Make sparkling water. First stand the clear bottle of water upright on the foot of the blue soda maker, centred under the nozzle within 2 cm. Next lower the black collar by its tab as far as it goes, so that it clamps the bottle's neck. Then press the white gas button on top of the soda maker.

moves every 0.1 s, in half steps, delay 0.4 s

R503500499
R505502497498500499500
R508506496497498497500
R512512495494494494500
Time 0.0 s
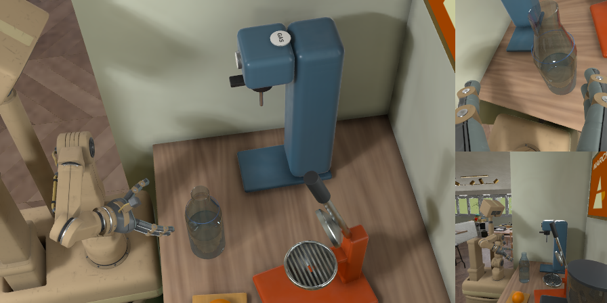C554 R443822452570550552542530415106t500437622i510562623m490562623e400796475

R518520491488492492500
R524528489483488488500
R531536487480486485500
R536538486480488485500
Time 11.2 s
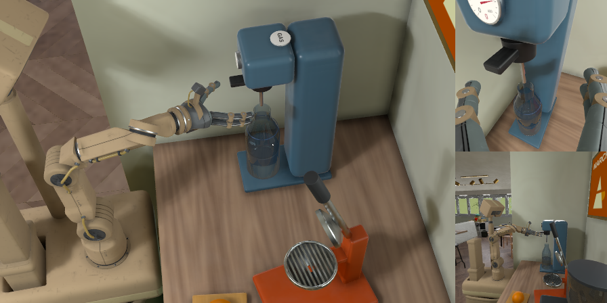C554 R488784496580525555557500418106t500437622i510562623m490561623e395795462

R503500497
hold
hold
hold
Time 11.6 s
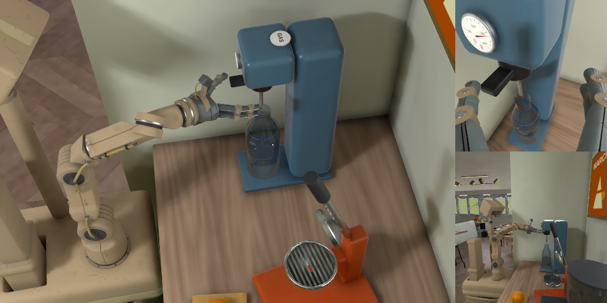C554 R492780497580524555556500417106t500437622i510562623m490561623e402795463

R513500500
R523502501
R529510501
R525518501
R515526500
R507534498
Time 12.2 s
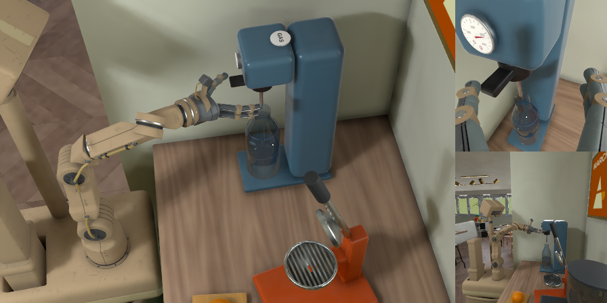C554 R492779497580524555556500417106t500437622i510562623m490561623e403795463

R505546497t500501500
R505558497
R505562497
R505562497t500502501
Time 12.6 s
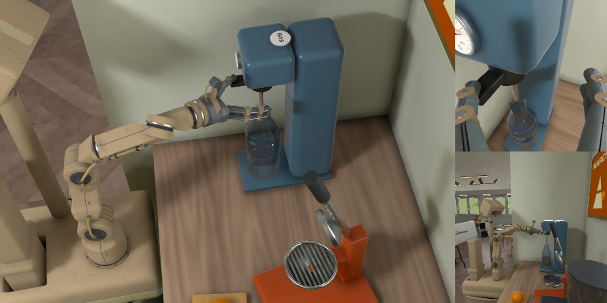C554 R497783498580524555556500417106t500437622i510562623m490561623e405795463

R503560499
R503556499
R505542497t500502501
R505530497t500502501
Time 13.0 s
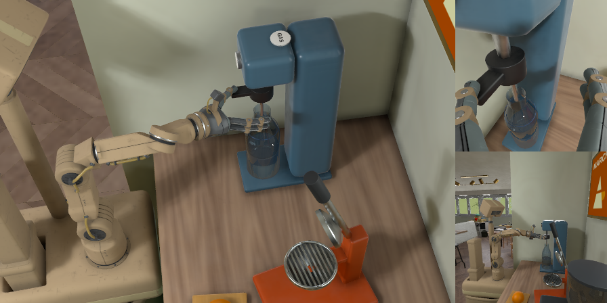C554 R497793498580523555556501417106t500437622i510562623m490561623e401795463

R505524497
R505518497
R505514497t500503501
hold
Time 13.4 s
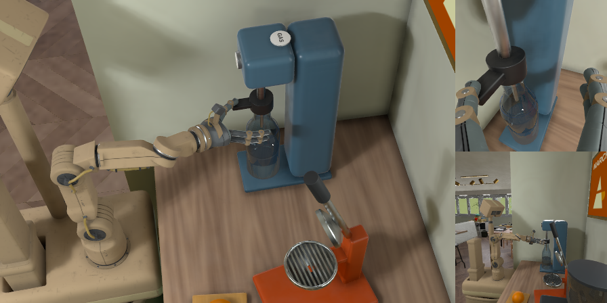C554 R497804498580523555556501417106t500437622i510562623m490561623e399795462

hold
hold
R504506499
R504496499e498486499
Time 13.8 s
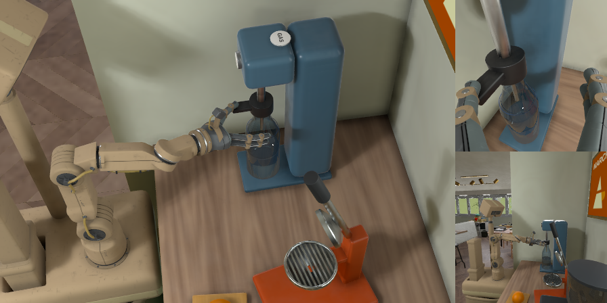C554 R497806497580523555556503417106t500437622i510562623m490561623e399795462

R505478497t500504502e498468499
R503460497e498458499
R501448498t500499500e498458499
R501448498t500498499e500458500
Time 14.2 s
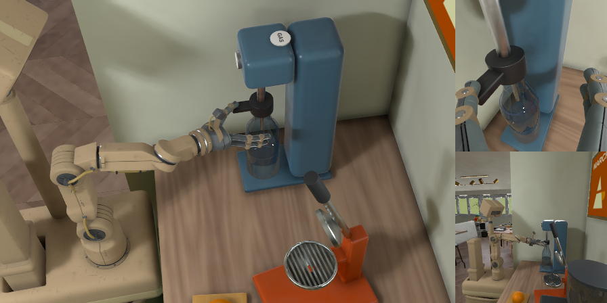C554 R497806497580523555556504417106t500437622i510562623m490561623e399795462

R503456497e500458500
R503460497e500458500
R503462497e500458500
R503460499e500458500
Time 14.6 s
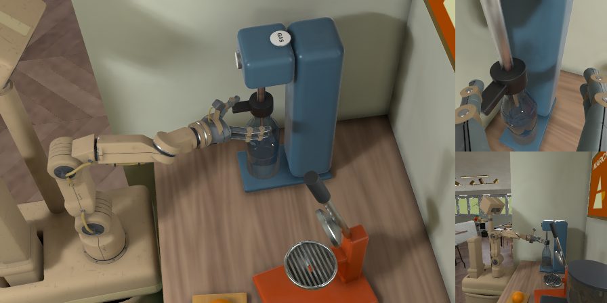C554 R497798498580524555556501417106t500440624i510562623m490561623e399787462

R503460499e500458500
R503466497e500458500
R503478497e500466500
hold
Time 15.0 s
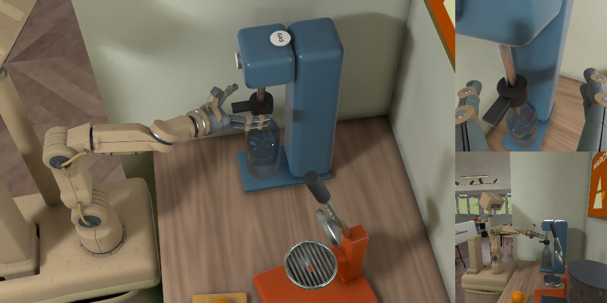C554 R497789497580524555556500417106t500438622i510562623m490561623e399778462

hold
hold
hold
R495492496
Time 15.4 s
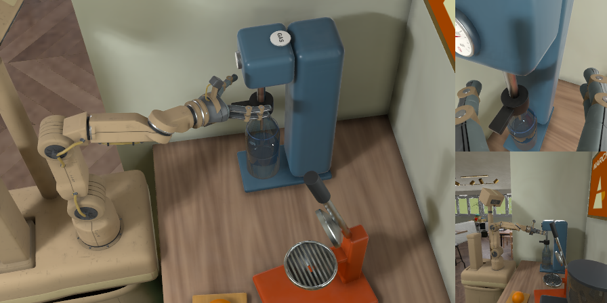C554 R497782498580524555556500417106t500438622i510562623m490561623e399769462

R487482494
R480462491
R477440493501502498500
R485418495503502497500
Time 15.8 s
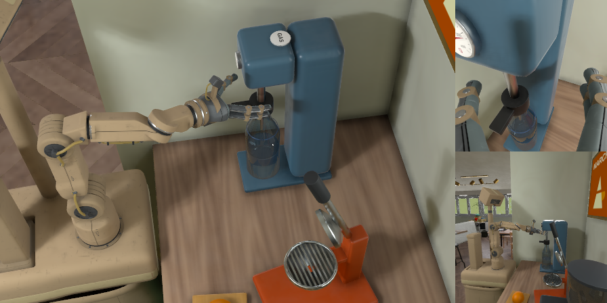C554 R497782498580524555556500417106t500438622i510562623m490561623e399769462

R495406496504502495500
R509408497504504493500
R525420500506504494500
R549442505506504494500
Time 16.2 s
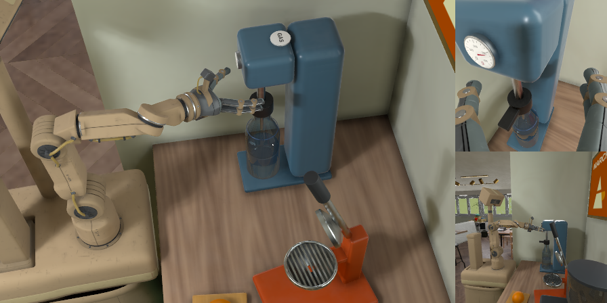C554 R492773497581524554556500417106t500438622i510562623m490561623e395769462

R572464510505504491500
R590486514504504493500
R596502514504502493500
R589508511504502493500
